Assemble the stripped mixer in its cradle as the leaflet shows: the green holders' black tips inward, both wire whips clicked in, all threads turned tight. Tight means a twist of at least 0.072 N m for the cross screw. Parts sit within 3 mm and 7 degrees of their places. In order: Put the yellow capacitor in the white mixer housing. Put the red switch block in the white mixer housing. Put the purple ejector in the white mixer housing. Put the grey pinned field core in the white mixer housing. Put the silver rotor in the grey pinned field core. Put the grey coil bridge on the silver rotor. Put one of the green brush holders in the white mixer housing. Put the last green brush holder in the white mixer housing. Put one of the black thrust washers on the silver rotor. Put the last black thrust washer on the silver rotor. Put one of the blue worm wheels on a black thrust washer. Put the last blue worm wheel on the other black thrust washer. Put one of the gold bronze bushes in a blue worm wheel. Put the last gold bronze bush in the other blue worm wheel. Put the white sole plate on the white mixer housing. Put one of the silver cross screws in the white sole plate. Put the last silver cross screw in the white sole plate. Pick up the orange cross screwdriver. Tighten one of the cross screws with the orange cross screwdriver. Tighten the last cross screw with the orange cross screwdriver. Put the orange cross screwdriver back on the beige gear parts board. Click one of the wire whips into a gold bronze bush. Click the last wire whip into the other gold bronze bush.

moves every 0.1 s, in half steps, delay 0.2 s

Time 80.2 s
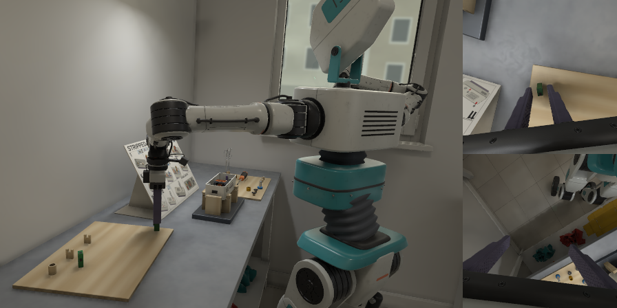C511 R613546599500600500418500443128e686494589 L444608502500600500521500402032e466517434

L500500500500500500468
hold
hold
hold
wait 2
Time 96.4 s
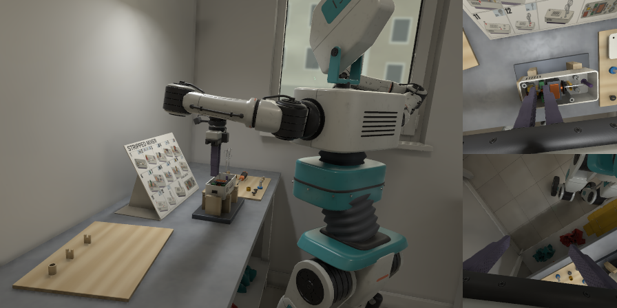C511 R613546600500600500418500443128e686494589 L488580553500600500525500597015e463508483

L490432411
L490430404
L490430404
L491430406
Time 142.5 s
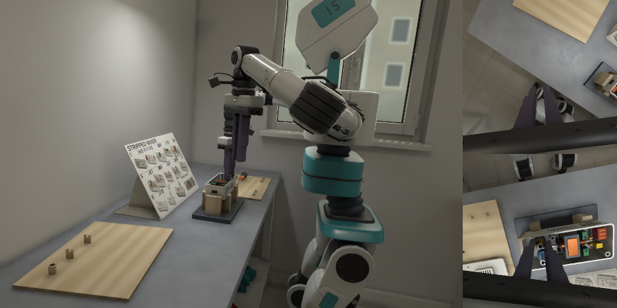C511 R502589577500600499446500416024e542503638 L507546467499600500452500588015e540504404

R500468500
R500480500
hold
hold
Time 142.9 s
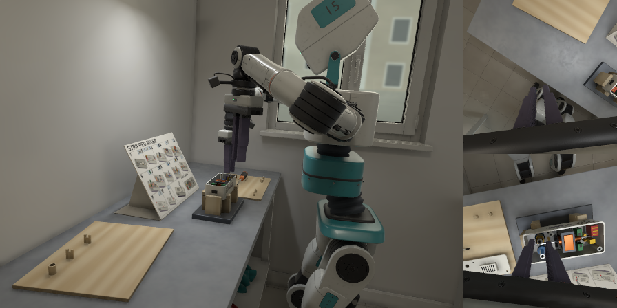C511 R502582576500600499446499416024e543499638 L507546467499600500452500588015e540504404

R500492515500512500517
R503486535500526500500
R506492565502550499500
R510506589502572499500
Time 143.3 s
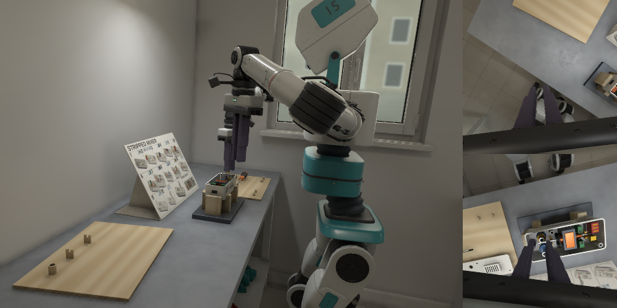C511 R502581579500600499441499419024e544498639 L507546467499600500452500588015e540504404

R509518602500582500500e559506555
R509524608500586500500e563506551
R510528610500588500500
R511530608500588500500
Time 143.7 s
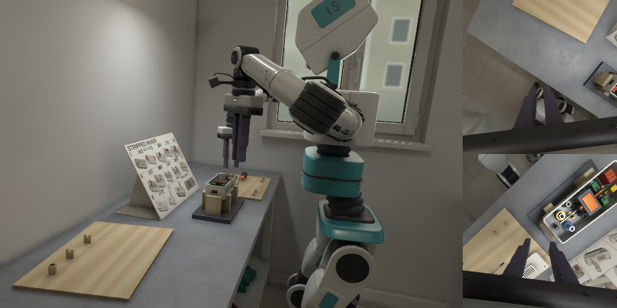C511 R504583598500600500408500462041e554498649 L507546467499600500452500588015e540504404

R511530608502588499500
R510528610502588499500
R509528608500588500500
R509530608500588500500e544514520
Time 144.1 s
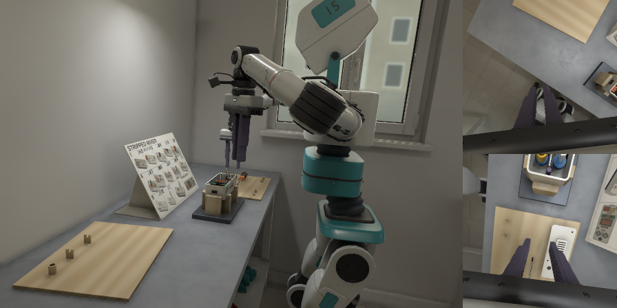C511 R506589622500600500404500528041e568503658 L507546467499600500452500588015e540504404

R510530610502586499500e536508514
R509528608502586499500
R509528608502588499500
R509528608503588501500
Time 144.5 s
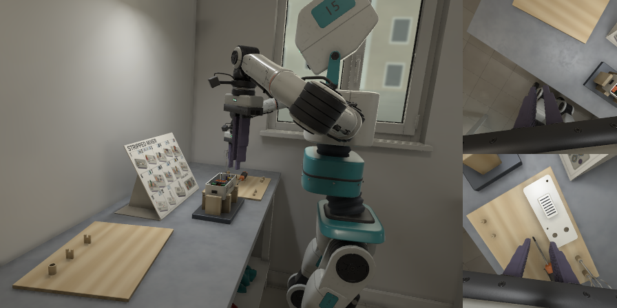C511 R508595644500600499436501577041e578506663 L507546467499600500452500588015e540504404

R510528604503584501500
R510526596501576502500
R505518576501560502500
R504512551502540499500
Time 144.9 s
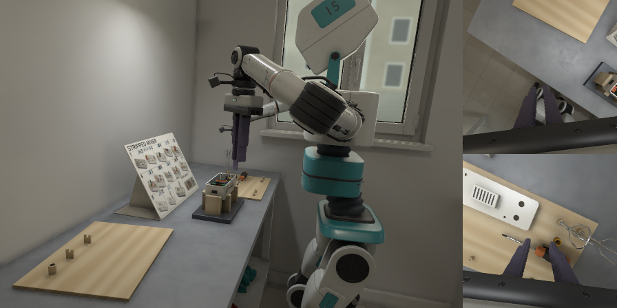C511 R511602670500600500504500600041e582510665 L507546467499600500452500588015e540504404

R502506525502520499500
hold
hold
hold
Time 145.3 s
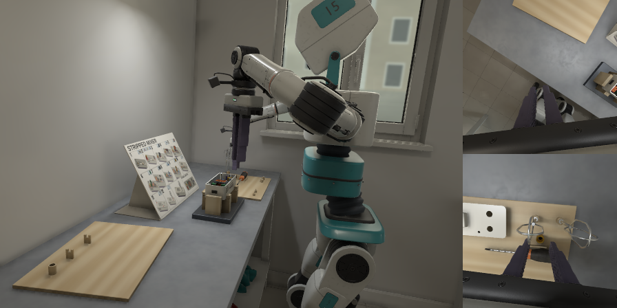C511 R512604679500600500531500595041e581512665 L507546467499600500452500588015e540504404

R500514500
R500528500
R502538499
R500540500e488506495
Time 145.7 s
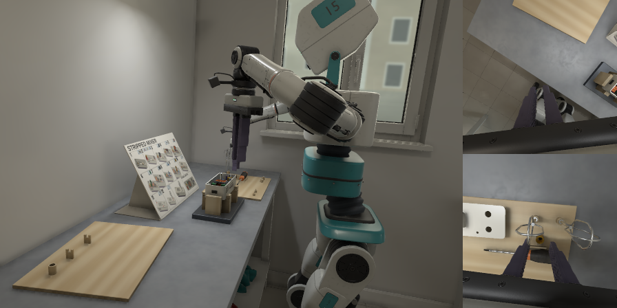C511 R512606679500600500530500595041e581512665 L507546467499600500452500588015e540504404

R500534500502500499500
R498522501
R500512500
hold
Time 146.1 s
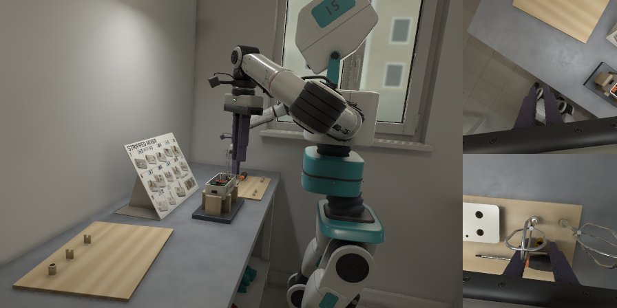C511 R512614679500600501530499595041e578514664 L507546467499600500452500588015e540504404

hold
R500498500500500500460
hold
R500500500
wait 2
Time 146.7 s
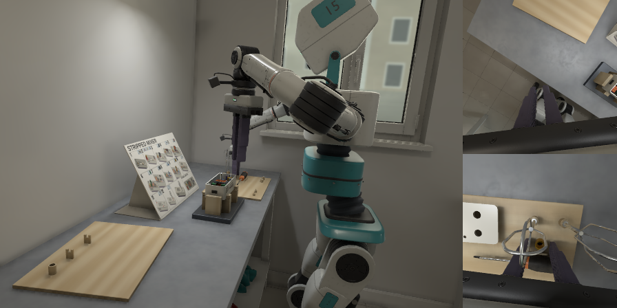C511 R512615679500600501530499595041e578515664 L507546467499600500452500588015e540504404

hold
R500496500
R500480500
R498460494500496500500
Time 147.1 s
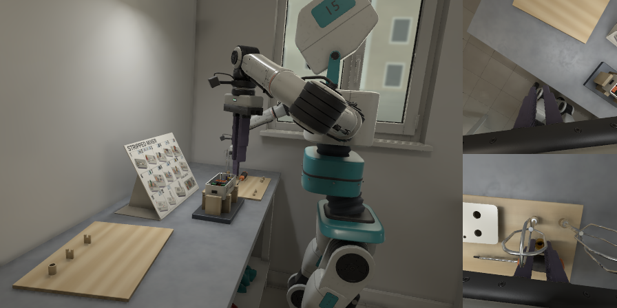C511 R512615679500600501530499595020e578515664 L507546467499600500452500588015e540504404

R495444470500472500500
R490440442500448500500
R486452418499428498500
R484464404499414498500
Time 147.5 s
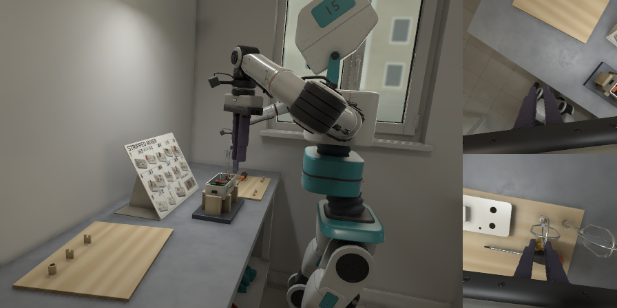C511 R511605675500600501516499599020e580512664 L507546467499600500452500588015e540504404

R482470399499408498500e483480493
R484472398497408499500e474478490
R482472399497408499500
R482472399499408498500
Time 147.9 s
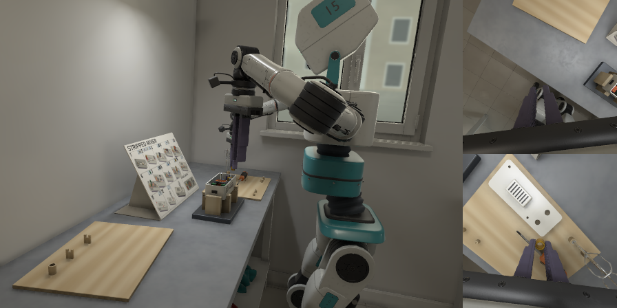C511 R507597654500600501452499588020e579508664 L507546467499600500452500588015e540504404

R482472399499408498500
R482470399497408499500
R482472399497408499500
R482472399500408500500e448478468
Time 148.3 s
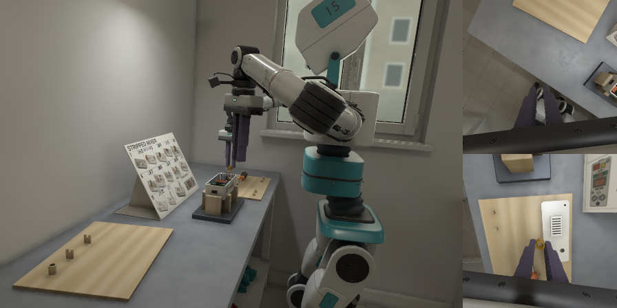C511 R503591632500600501407500536020e571505660 L507546467499600500452500588015e540504404

R482472397500408500500e444476461
R482470399499408498500e445482459
R482472399497408499500e446488456
R483474400497408499500e444490451
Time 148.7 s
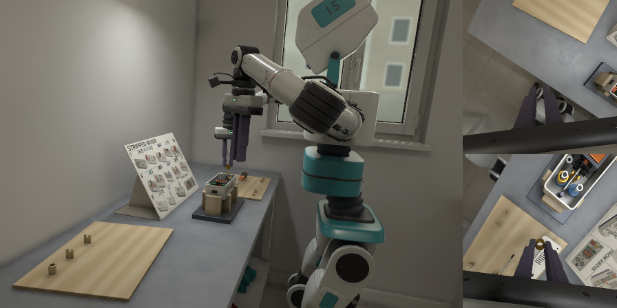C511 R500585609500600501406500467020e560500653 L507546467499600500452500588015e540504404

R484478402500410500500e445492446
R483482407500416500500e449494445
R487488426498434501500
R492494450498454501500
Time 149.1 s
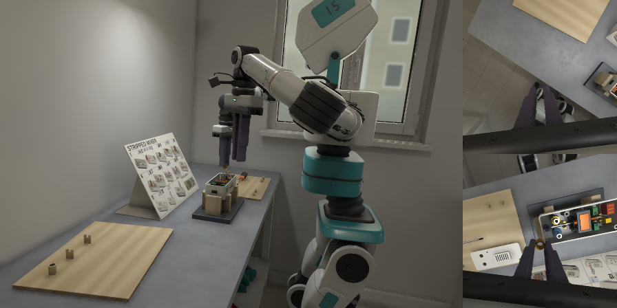C511 R496579587500600501449501414020e547498642 L507546467499600500452500588015e540504404

R495498477498476501500
R498500492
hold
hold
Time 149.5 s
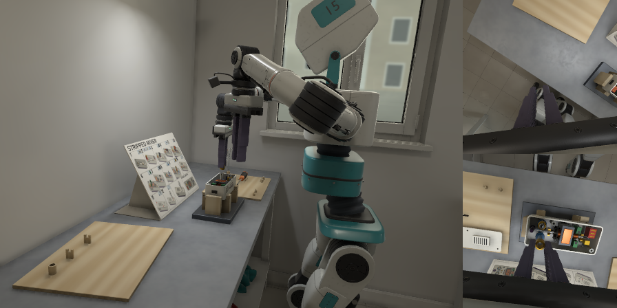C511 R494578578500600501476501403020e541498635 L507546467499600500452500588015e540504404

R499502503500502500500
R497508503500504500500
R497522503
R498532501
R500532500
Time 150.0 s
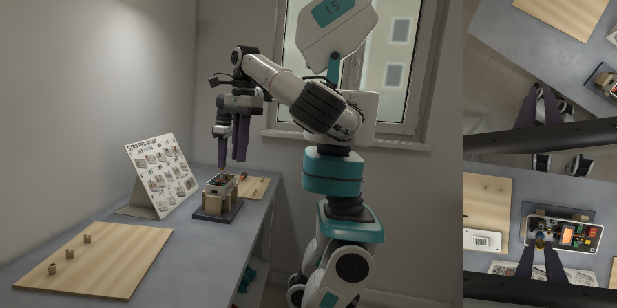C511 R494579578500600500474500403020e541498635 L507546467499600500452500588015e540504404

R500526500
R500522500
R500520500
R500518500
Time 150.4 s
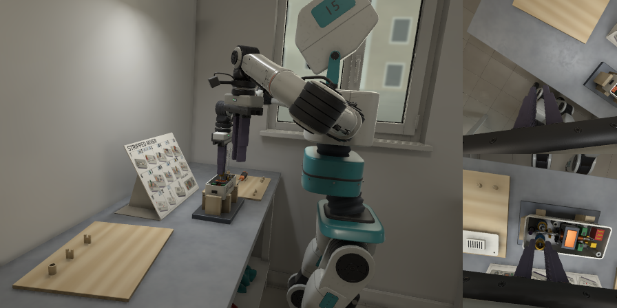C511 R494586578500600500474500403020e540502635 L507546467499600500452500588015e540504404

R500518500
hold
hold
hold
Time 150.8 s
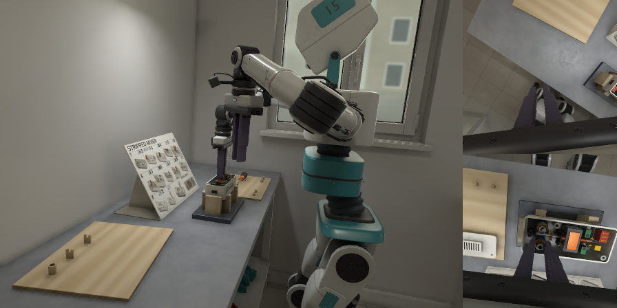C511 R494590578500600500474500403020e539504635 L507546467499600500452500588015e540504404

hold
R500500500500500500510
R500500500500500500504
R500498500
R500486500
R500472500
R500466500
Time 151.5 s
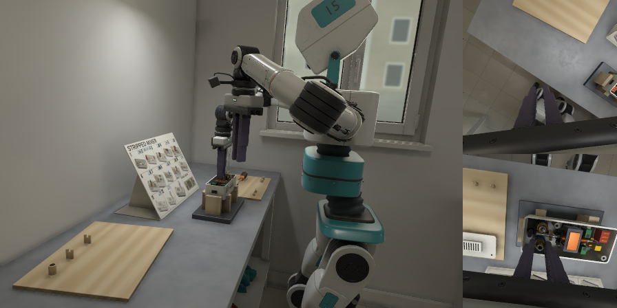C511 R494590578500600500474500403024e539504635 L507546467499600500452500588015e540504404

R500468500
R500480500
hold
R500500500
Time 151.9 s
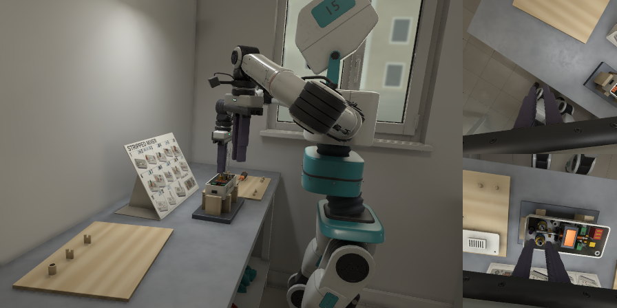C511 R494583578500600500474500403024e540501635 L507546467499600500452500588015e540504404

hold
R501498504500500500540
R500494519500500500540
R497488543500498500540e519490521
R494490573500498500540
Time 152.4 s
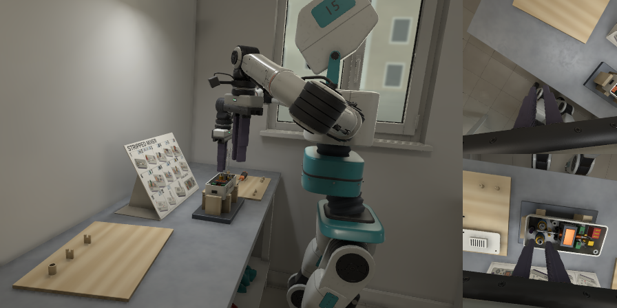C511 R494582579500600500474500403024e541501636 L507546467499600500452500588015e540504404

R494498599500500500540
R495518609500500500527
R495540609
R493556603500498500500
